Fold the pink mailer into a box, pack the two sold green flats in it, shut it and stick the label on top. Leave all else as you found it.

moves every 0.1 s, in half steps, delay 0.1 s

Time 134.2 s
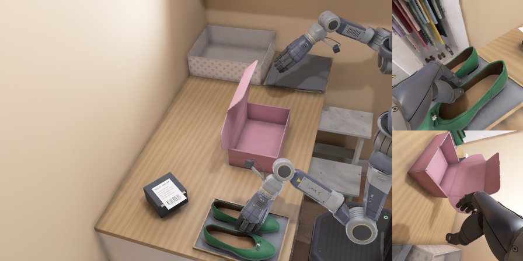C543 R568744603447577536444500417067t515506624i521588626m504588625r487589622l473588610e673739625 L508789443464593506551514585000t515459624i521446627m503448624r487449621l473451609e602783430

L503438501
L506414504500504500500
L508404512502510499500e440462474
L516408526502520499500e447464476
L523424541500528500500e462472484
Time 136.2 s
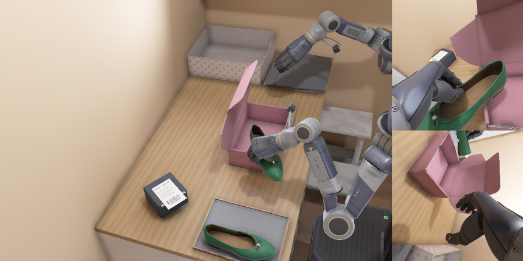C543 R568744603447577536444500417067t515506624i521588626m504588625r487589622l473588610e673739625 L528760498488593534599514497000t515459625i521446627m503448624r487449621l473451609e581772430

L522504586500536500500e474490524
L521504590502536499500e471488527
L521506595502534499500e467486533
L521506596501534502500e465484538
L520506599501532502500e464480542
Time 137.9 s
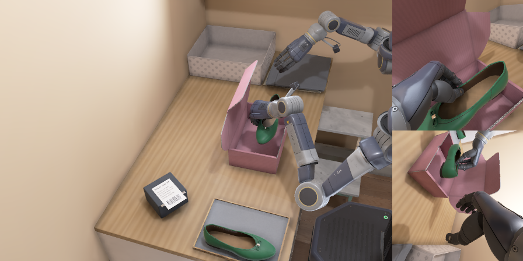C543 R568745603447577536444500417067t515506624i521588626m504588625r487589622l473588610e673739625 L538763545508593536583514446000t515459625i522446627m503448624r488448622l473451609e566764448

L502554499
L502570499
L501574497
L501578497e542532485
L501574497e538528487
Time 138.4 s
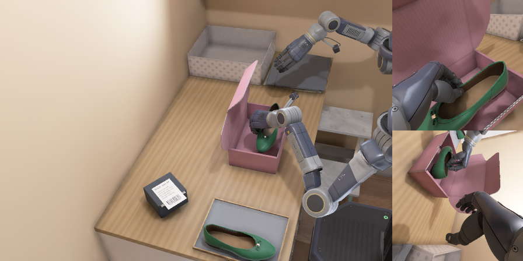C543 R568744603447577536444500417067t515506624i521588626m504588625r487589622l473588610e673739625 L538780545508593536583514446000t515459625i522446627m503448624r488448622l473451609e576774445

L501552497e527520493
L501528497m502508497r500505498
L501516497
L501514497t500474488i498519491m501506497r500504498
Lt500491497i499507498m499502499r501501499
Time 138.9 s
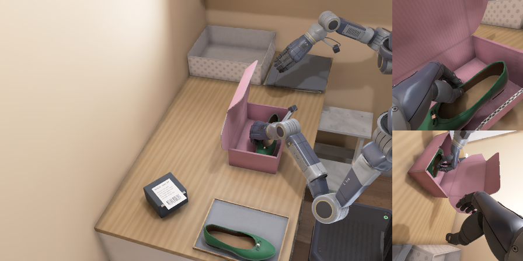C543 R568744603447577536444500417067t515506624i521588626m504588625r487589622l473588610e673739625 L538791545508593536583514446000t515459625i522446627m505448625r487449622l473451609e581777444

Lt500501500i501499500m499499499r500499500l500499500
L501506497t500502500i501498500m499498500r500498500l499498500
Lt500503500i501497500m499497500r500497500l500496500
Lt500503499i500494500m499495500r501495500l499495500
Lt500509499i500487498m500490500r501492499l500486501
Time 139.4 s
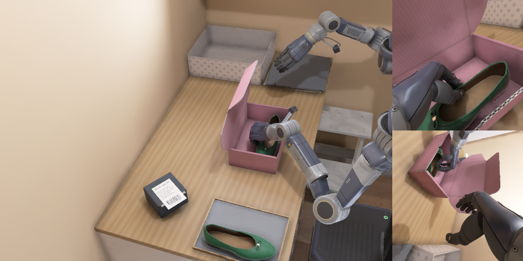C543 R568745603447577536444500417067t515506624i521588626m504588625r487589622l473588610e673739625 L538791545508593536583514446002t515463625i521446627m503446625r487447622l472450609e581777444

Lt499509499i500486498m501492500r500492500l500490500
Lt500506500i500489499r500493500l500492500
Lt500501500i500498499l500495500
Li500503500r500498500l500496500
hold
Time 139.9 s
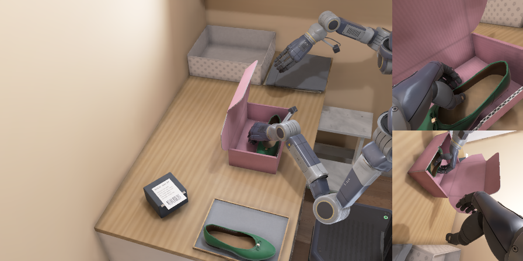C543 R568744603447577536444500417067t515506624i521588626m504588625r487589622l473588610e673739625 L538792545508593536583514446022t515472624i521432626m504436625r488436622l472437609e581778444

Lt500499500
hold
hold
L499456498
L499412498
L502392499e437452514
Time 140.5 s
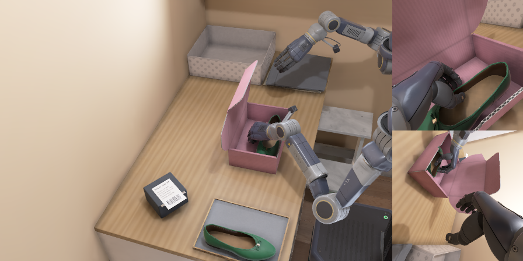C543 R568745603447577536444500417067t515506624i521588626m504588625r487589622l473588610e673739625 L538788545508593536583514446019t515470624i521436625m504436625r488436621l472434609e580776444

L499396492499502503500t500505500i500496500m500495500r500495500l500495500e440448510
L487424458496512506500e466462480
L476454419493522509500t500504500i500496500e492478448
L469472399491526512500r500499500e508486432
L470476396492528513500e512486432
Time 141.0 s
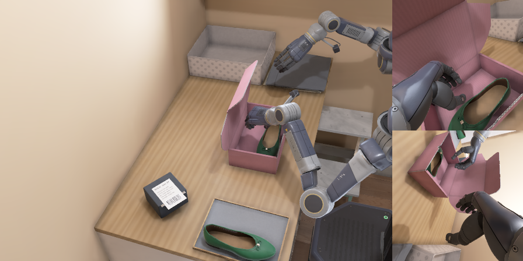C543 R568745603447577536444500417067t515506624i521588626m504588625r487589622l473588610e673739625 L535766537507594532577515439028t515475624i521432625m504432625r488431622l472429609e569766441

L470478398492528513500e514484438
L471482400489528512500
L469484399489528512500
L470486398490530514500
L470490398490530514500
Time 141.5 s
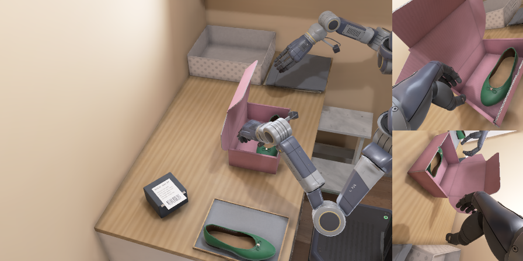C543 R568744603447577536444500417067t515506624i521588626m504588625r487589622l473588610e673739625 L526761509502597523557517420028t515475624i521432625m504431625r488431622l472429609e573762424

L470492398488530515500
L472494395488532515500e508474461
L472498397488532515500e508472461
L472500397488532515500
L472502397488532515500
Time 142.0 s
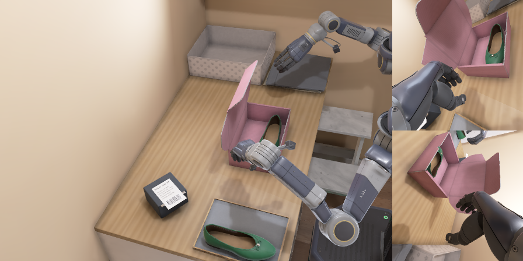C543 R568744602447577536444500417067t515506624i521588626m504588625r487589622l473588610e673739625 L518759480494599513529515405028t515475624i521432625m504431625r488431622l472429609e577757413

L473506399488532515500
L475508399489534517500
L476510400489534517500e498468477
L477514404488532515500e498466477
L478516408488532515500e496466482
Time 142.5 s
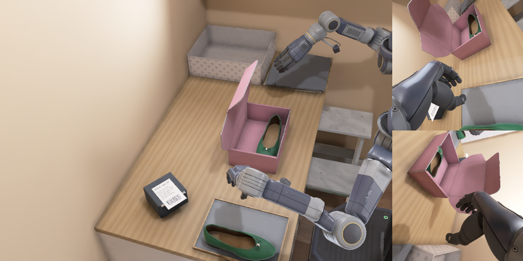C543 R568744602447577536444500417067t515506624i521588626m504588625r487589622l473588610e673739625 L509761450481598507494506400028t515475624i521432625m504431625r488431622l472429609e577748405

L479518410487532517500
L480522414487532517500
L484528419488534515500
L487532426488534515500
L490534436489530517500
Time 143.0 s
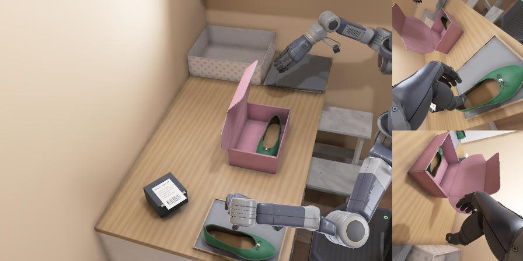C543 R568744602447577536444500417067t515506624i521588626m504588625r487589622l473588610e673739625 L503768426469595504464493407028t515475624i521432625m504431625r488431622l472429609e576741403

L495522461493518511500
hold
L503498501498502501500
hold
L503502501
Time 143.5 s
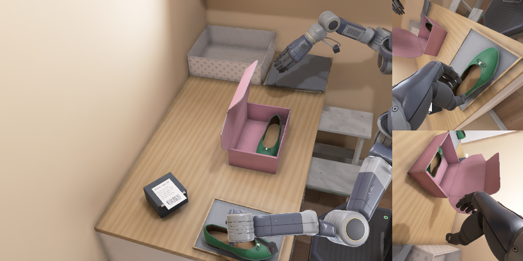C543 R568744602447577536444500417067t515506624i521588626m504588625r487589622l473588610e673739625 L501772419464593504455486412028t515475624i521432625m504431625r488431622l472429609e576741403

L501522497500502500500
L502544493
L504556492500502500500e505516502
L504554492500504500500
L502542495
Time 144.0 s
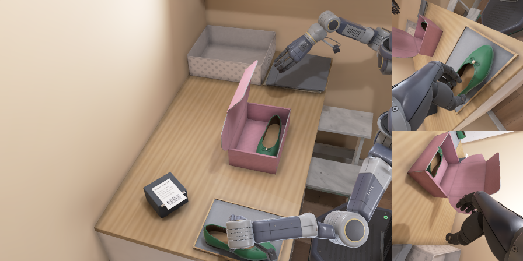C543 R568744602447577536444500417067t515506624i521588626m504588625r487589622l473588610e673739625 L501780418464593505453486413028t515475624i521432625m504431625r488431622l472429609e577743403

L504534499
L502528499
L502524499
L503514501
hold
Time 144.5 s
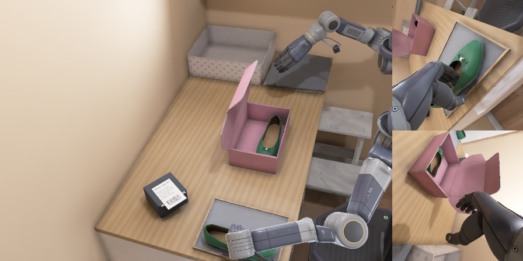C543 R568744602447577536444500417067t515506624i521588626m504588625r487589622l473588610e673739625 L501790417464593505452486413028t515475624i521432625m504431625r488431622l472429609e577747405

hold
Lt500496500i500504500m500503500r500504500l500504500
Lt500495500i500505500m500504500r500505500l500505500
Li500505500r500505500l500505500
Lt500496500i500505500m500504500r500505500l500505500
Lt500497500i500505500m500504500r500505500l500505500
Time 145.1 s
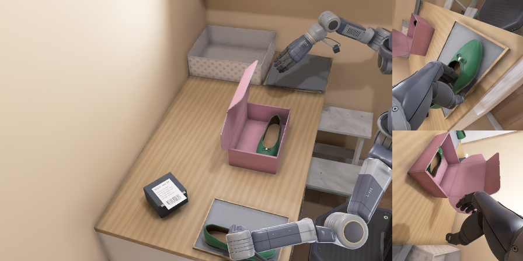C543 R568744602447577536444500417067t515506624i521588626m504588625r487589622l473588610e673739625 L501791417464593505452486413020t515471624i521436625m504435625r488436622l472434609e577747405

Lt500497500i500505500m500504500r500505500l500505500
Lt500496500i500505500m500504500r500505500l500505500
Lt500496500i500505500m500504500r500505500l500505500
Lt500496500i500506500m500504500r500505500l500505500
Lt500496500i500501499m500504500r500505500l500505500
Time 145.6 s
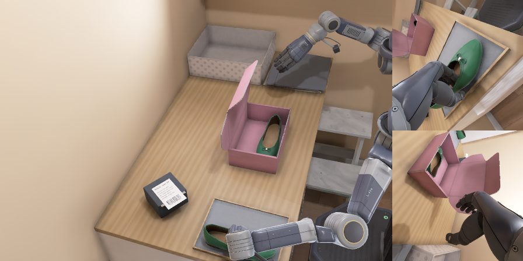C543 R568744602447577536444500417067t515506624i521588626m504588625r487589622l473588610e673739625 L501791417464593505452486413009t515465624i521442626m504441625r488443622l472441609e577747405

Lt500496500i500499499m500504500r500505500l500504500
Lt500499500m500504500r500503500
Lt500501500m500504500r500500499
Lt500498499m500499500r500502499
Lt501485495i499506498m500502499
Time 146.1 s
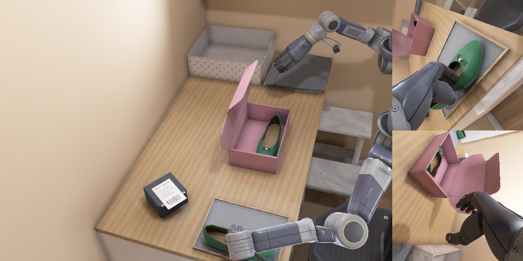C543 R568744602447577536444500417067t515506624i521588626m504588625r487589622l473588610e673739625 L501790417464593505452486413004t515464625i521443625m504446625r487447622l472447609e577747405

Lt503473489i499512495m501505497r501503499
Lt504467484i499516493m501508496r501505498
Lr501506497
Lm500509496
Lt503471485i499516493m500508496
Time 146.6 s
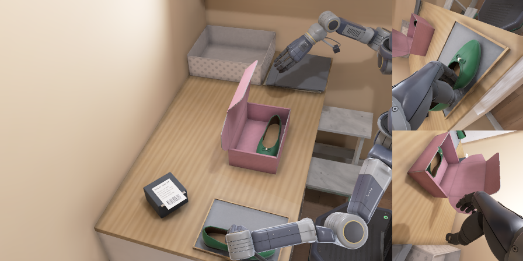C543 R568744602447577536444500417067t515506624i521588626m504588625r487589622l473588610e673739625 L501791417464593505452486413000t516459624i521445624m504446625r487448621l472447609e577747405

Lr501504498
hold
hold
hold
L503500501
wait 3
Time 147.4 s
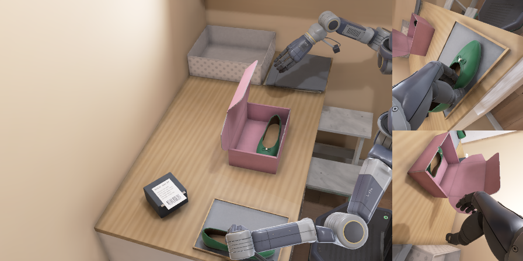C543 R568744602447577536444500417067t515506624i521588626m504588625r487589622l473588610e673739625 L501790418464593505452486413000t517459624i523445625m504447624r488449621l472447609e577747405

L503470501
L503438501
L505412507499496503500
L509402518500492500500e502472487
L516406539500484500500e508484487
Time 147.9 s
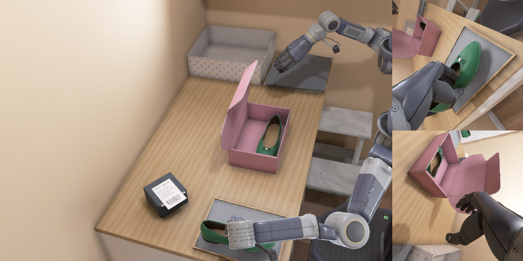C543 R568744602447577536444500417067t515506624i521588626m504588625r487589622l473588610e673739625 L502774419464593504455486412000t517458623i523445625m504447624r488448621l472447609e577742402

L524422557500474500500t501472485i497517492e515502488
L530444572500468500500
L530460580502464499500
L531474587503464501500
L532484591501464502500
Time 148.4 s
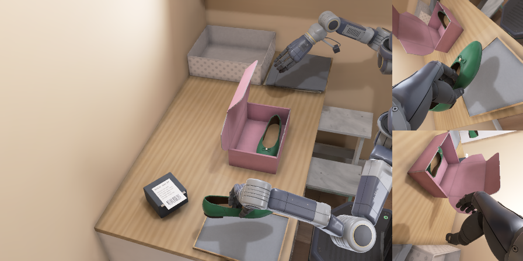C543 R568744602447577536444500417067t515506624i521588626m504588625r487589622l473588610e673739625 L508760436464593494479485403000t517459623i524445625m504447624r488448621l472447609e581745401

L533490592500464500500e502524512
L531494595502464499500e496518514
L531496595502464499500e488516521
L530498598502464499500e480512526
L529500600503464501500e469506532
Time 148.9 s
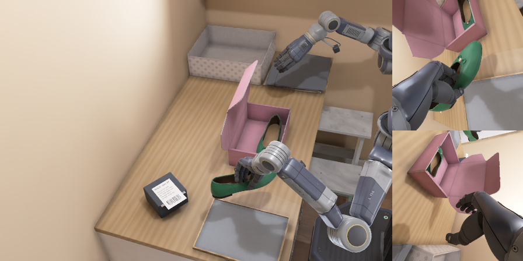C543 R568744602447577536444500417067t515506624i521588626m504588625r487589622l473588610e673739625 L517759461468593482512485402000t517459623i524445625m504447624r488448621l472447609e580752405

L529502600501464502500e460500537
L529502600500466500500e453494546
L529502600502466499500e446488557
L527504601503466501500e443486567
L524504600501466502500e442482577
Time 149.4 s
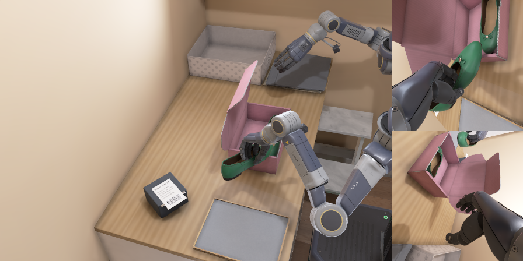C543 R568745602447577536444500417067t515506624i521588626m504588625r487589622l473588610e673739625 L524760488475593473543486411000t517459623i524445625m504447624r488448621l472447609e569751417

L523504600500468500500t500472486i496518492m501508496e445480589
L523504600500468500500e450478598
L523504600501468502500e459478606
L521504601501470502500e468476609
L518504600503472501500
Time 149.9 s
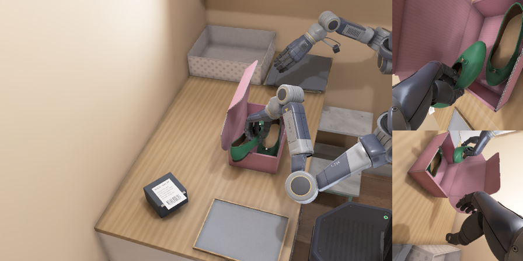C543 R568744603447577536444500417067t515506624i521588626m504588625r487589622l473588610e673739625 L530762516484593466568485428000t517460624i526447624m504447625r488447622l472447609e555745442

L514504599503472501500
L512506600501474502500t500470485i493517491r501507497
L510504594501478502500
L507502557501486502500
L504498518
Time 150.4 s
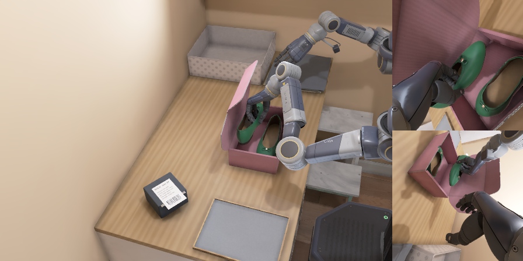C543 R568745603447577536444500417067t515506624i521588626m504588625r487589622l473588610e673739625 L534763543492593464583486446000t517460624i525447624m504447625r488447622l472447609e553740472

hold
hold
hold
hold
L504530499e501510491
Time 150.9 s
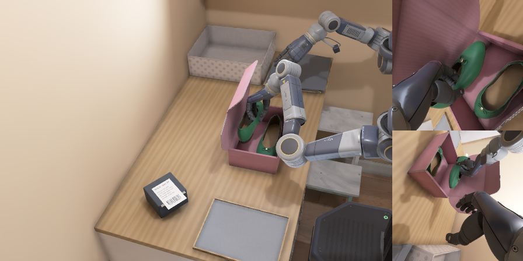C543 R568744603447577536444500417067t515506624i521588626m504588625r487589622l473588610e673739625 L534763543492593464583486447000t517460624i525447624m504447625r488447622l472447609e553739474

L504560499
L501574496
L501578496
L501578497i494518490r501507496
L504574499
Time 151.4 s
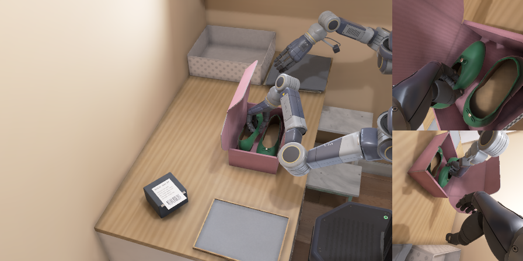C543 R568745603447577536444500417067t515506624i521588626m504588625r487589622l473588610e673739625 L534783543492593464583486447000t517460624i525447624m504447625r488447622l472447609e557749471

L503550497
L501526497i496518491m501507496r501506497
L501518497e501502496
L501516497t501477490i497514493m500505497r500504498
L499508498t500492497i499505498m500502499r500501500
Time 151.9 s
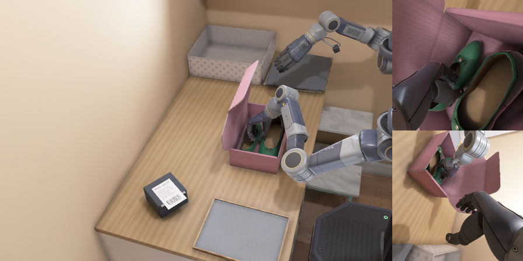C543 R568744603447577536444500417067t515506624i521588626m504588625r487589622l473588610e673739625 L534792543492593464583486446000t516459624i522446624m505447624r489449621l472447609e558752470

L497504499t500501500i501499500m499499500r500498500l500499500
L496504499t500502500i501498500m500497501r500497500l500497500
L493504498t500502499i501496500m500496500r500496500l500496500
Lt500503499i501495500m500495500r500495501l500495500
L495500498t500506500i500494501m500493501r500492501l500493500
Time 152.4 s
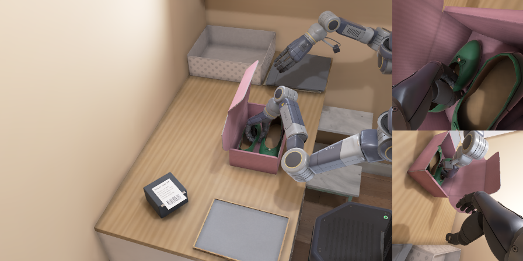C543 R568745603447577536444500417067t515506624i521588626m504588625r487589622l473588610e673739625 L533793544492593464583486446005t516464624i523443624m505444624r488445621l472444609e558752470

L497498499t499507500i500494501r500493500l500493500
Lt499506501i499493502r499495500l500494500
Lt499505501i499493502
Li498494502m500499500
L501494497i498494501r500499500
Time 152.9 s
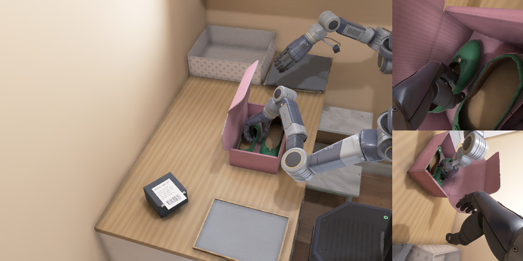C543 R568744603447577536444500417067t515506624i521588626m504588625r487589622l473588610e673739625 L532792544492593464583486446017t515470624i521438625m504438625r487438621l472435609e558752470

L501458497
L501416497i500499500
L502394499t500499500i501503500e480450516
L503396497500502500500t500503500i501499500m500494500r500495500l500495500e479448514
L503428484501516504500t500511500i501490500m500487500r500486500l500487500e485470486
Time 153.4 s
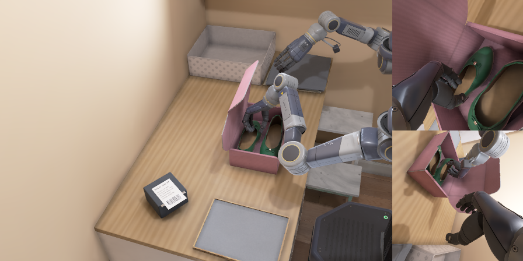C543 R568745603447577536444500417067t515506624i521588626m504588625r487589622l473588610e673739625 L532772544492593464583486446021t515472625i521435626m504436625r488436621l472434609e554743472

L502464470501528510500t500519500i500480500m500480500r500479500l499480500e490498455
L499480462503534514500t500520499i500480499r500483501l499480500e493506439
L499482462503536514500t500513500m500486500r500487500l501487499
L500484464502536512500
L499484466502534512500
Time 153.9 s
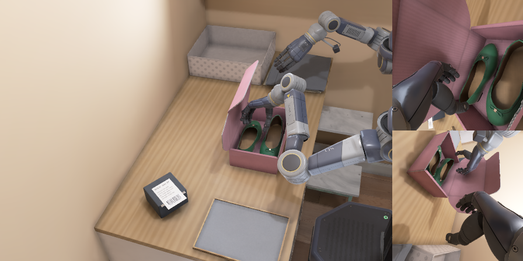C543 R568744602447577536444500417067t515506624i521588626m504588625r487589622l473588610e673739625 L531765536473592471566496425065t515493624i521413625m504414626r487413622l472410609e553743460

L496484465502534512500
L496484463503534514500l499497499
L494486464503536514500
L492486465502536512500e517504428
L490486465502534512500e522502429
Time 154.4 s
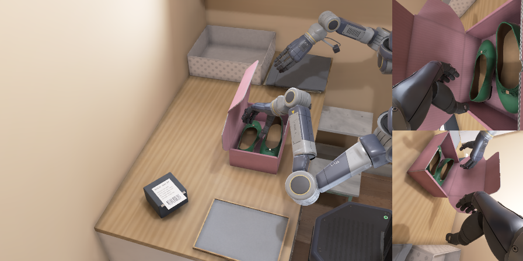C543 R568745603447577536444500417067t515506624i521588626m504588625r487589622l473588610e673739625 L529761528454588485538504407068t515494625i521412625m504412626r487411622l473412610e555746442

L490486465503534514500
L490488465503534514500
L488488466502536512500
L486486467502536512500
R499498498501498502500 L484488465503534514500
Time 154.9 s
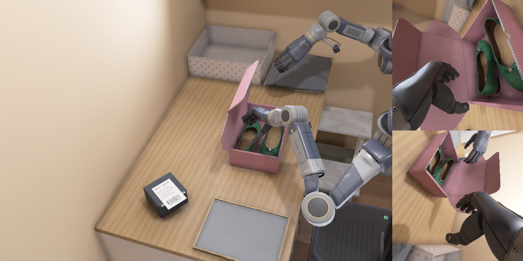C543 R568744603447577536444500417067t515506624i521588626m504588625r487589622l473588610e673739625 L526757520442581504505509400068t515494625i521412625m504412626r487411622l473412610e563748423

R485498495502486506500 L482490466503536514500
R471496489501472508500 L481492469500536513500
R464498487501464510500 L479490469501536515500
R462502488502464512500 L479490469503536514500
R462504488503466514500 L479490469503536514500
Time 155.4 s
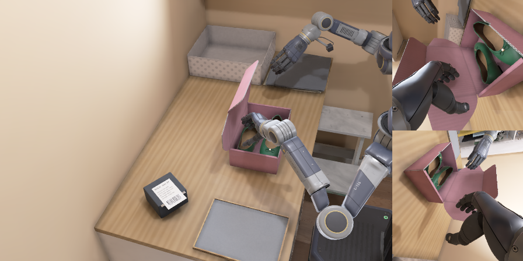C543 R561744600435572524462498407067t515506624i521588626m504588625r487589622l473588610e668742625 L520754512437573526471509405068t515494625i521412625m504412626r487411622l473412610e571748411

R462504488504466511500 L479492469503536514500
R462508488504464511500e453508500 L477492470503536514500
R462510488502464512500e453508498 L473492471503536514500
R463514490502464512500e449510495 L472492474501536515500
R463516490502466512500e447506493 L472494474501534515500
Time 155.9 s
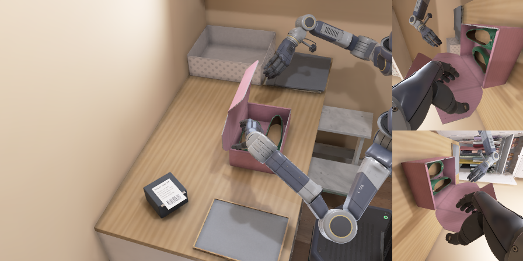C543 R549746596423564502495498400067t515506624i521588626m504588625r487589622l473588610e656746624 L513752505441564549440506420068t515494625i521412625m504412626r487411622l473412610e574751411

R460518489502466512500 L472494474503534514500
R463518490504468511500 L472494474502532512500
R478512493503480508500 L482496485501522508500
hold
L504498499
